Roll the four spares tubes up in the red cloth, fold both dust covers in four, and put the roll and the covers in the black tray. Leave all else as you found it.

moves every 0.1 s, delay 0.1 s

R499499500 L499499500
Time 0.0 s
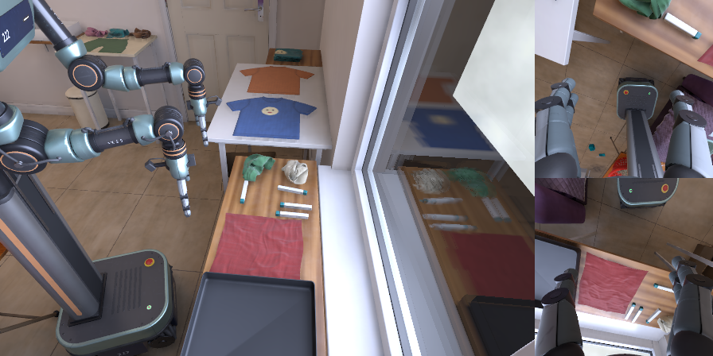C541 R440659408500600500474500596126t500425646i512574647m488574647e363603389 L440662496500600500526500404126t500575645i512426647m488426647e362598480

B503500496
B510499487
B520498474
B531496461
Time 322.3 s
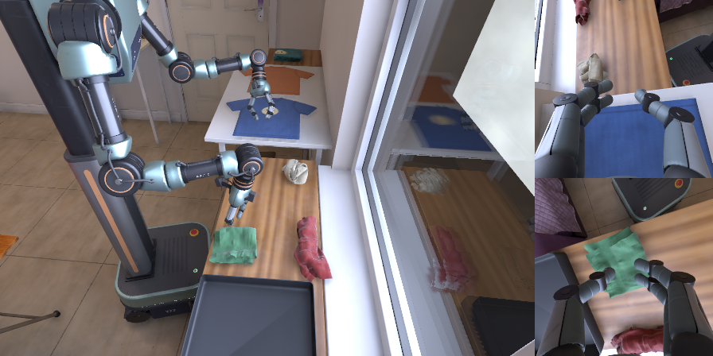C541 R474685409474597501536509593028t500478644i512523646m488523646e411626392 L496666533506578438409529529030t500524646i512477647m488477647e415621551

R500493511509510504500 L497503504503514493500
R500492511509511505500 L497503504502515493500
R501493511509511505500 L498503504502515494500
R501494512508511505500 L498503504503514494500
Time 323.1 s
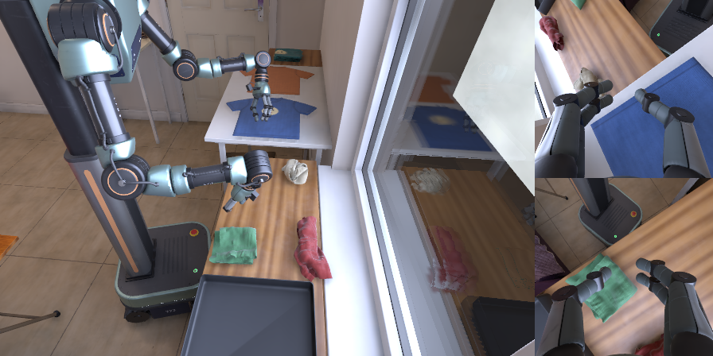C541 R475679421468588536565493576034t500474646i512525646m488525646e415623386 L494670536496582443437542565030t500524646i512477647m488477647e419619551

R499495516509512505500 L497504504503514493500
R500495517509512505500 L498503504502514493500
R499495517509512505500 L497503504502513494500
R499494519510512505500 L497503504502513494500
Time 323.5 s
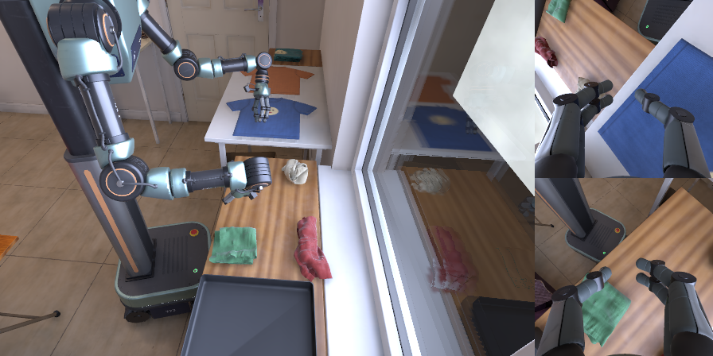C541 R475677428469579553578489562034t500474646i512525646m488525646e415622385 L494672538493585447456545578030t500524646i512477647m488477647e420618550

R499495520510513505500 L497504504502513494500
R499495521510513505500 L497504504502513494500
R499495522510513505500 L496504504503513494500
R499496523510513505500 L496504504503513494500
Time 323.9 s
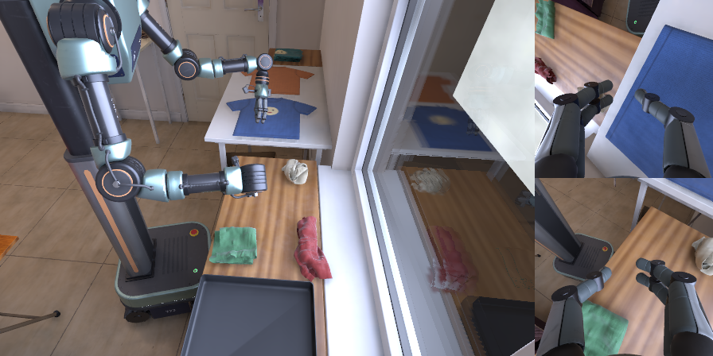C541 R476675438476568569589488544034t500474646i512525646m488525646e412623385 L493674540490587452477545586030t500524646i512477647m488477647e421618550

R499496524510513506500 L496504504502513494500
R499496524510513506500 L496504504502513494500
R498496525510513505500 L496504505502512495500
R498496526511514505500 L497504505502512495500
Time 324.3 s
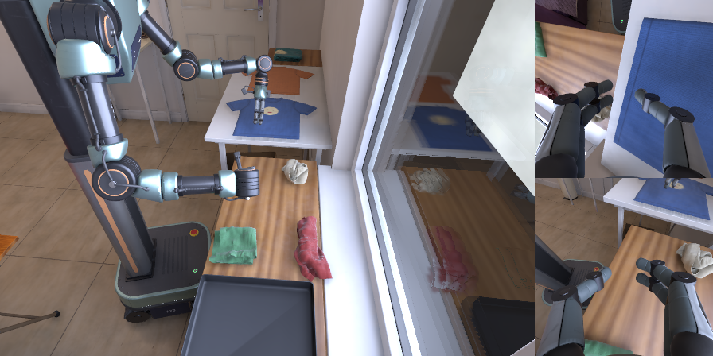C541 R476673449485555582597490523034t500474646i512525646m488525646e408625388 L491676542489589456498544590030t500524646i512477647m488477647e420618549

R498496527511514506500 L497504505502512494500
R498497528511514506500 L496504504502512494500
R498497527510513505500 L496504504502512494500
R498498522508511505500 L497503503502510495500
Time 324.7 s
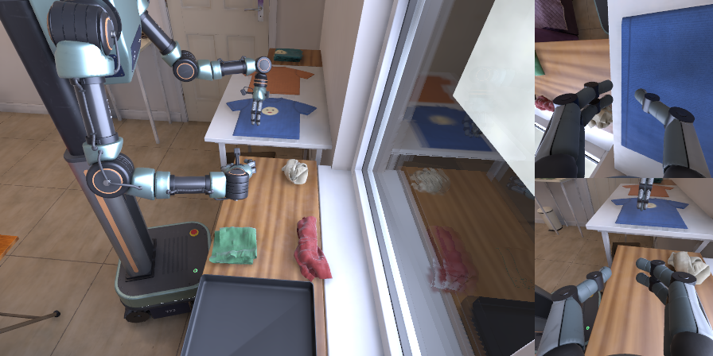C541 R476672462501538592600498500034t500474646i512525646m488525646e401627394 L490679544489592461520540589030t500524646i512477647m488477647e419619549

R499498517506508504500 L497502502501506497500
R499499509504505501500 L498501501501503499500
hold
R499499499500500500500
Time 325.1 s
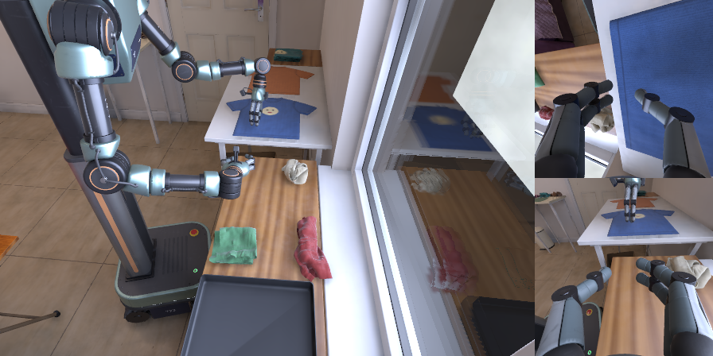C541 R477672466506534594600500494034t500474646i512525646m488525646e398628398 L490679545489592463525539589030t500524646i512477647m488477647e418619548

hold
hold
B501500499
B505499490
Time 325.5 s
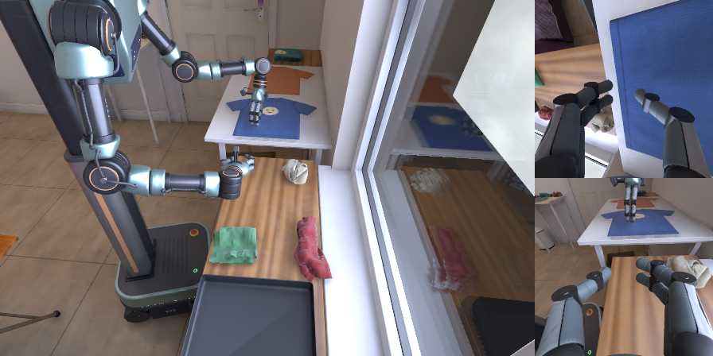C541 R477671465506534594600500494034t500474646i512525646m488525646e398628398 L490679544489592463525539589030t500524646i512477647m488477647e419619548

B513496474
B522493457
B529491444
B532490438
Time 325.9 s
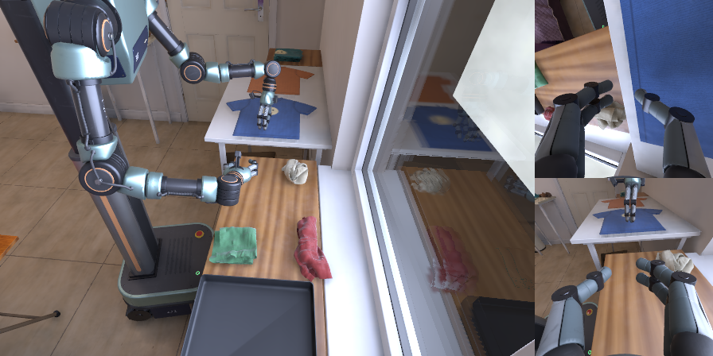C541 R483671452517534592598500482034t500474646i512525646m488525646e398628394 L506679529485592464535539585030t500524646i512477647m488477647e436619542

B531490440
B526491448
B519493460
B511496477
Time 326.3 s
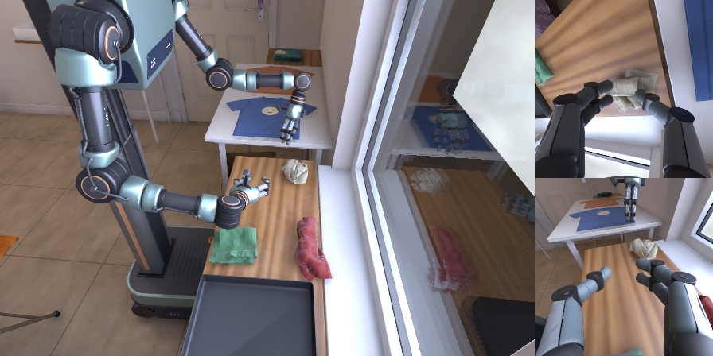C541 R492672433531534589594501467034t500474646i512525646m488525646e397628389 L526679505479592467548539579030t500524646i512477647m488477647e458620529

hold
hold
hold
hold
